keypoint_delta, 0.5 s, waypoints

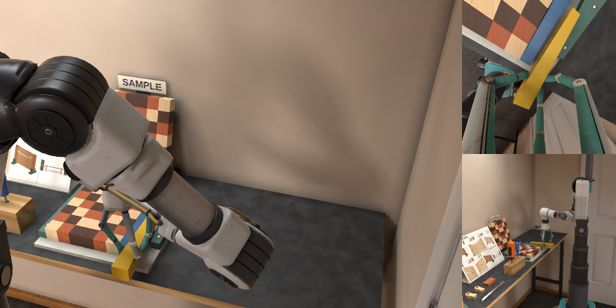R -205 816 876, 12 99 -1, 96 -12 -23, 30, tips 0 -32 200, 14 9 199, -13 11 199. Base. Camera 878, 1 53 85, 100 -2 0

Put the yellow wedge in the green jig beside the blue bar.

R501522506514499498485503505t500522494i500487498m503483496 B500501500
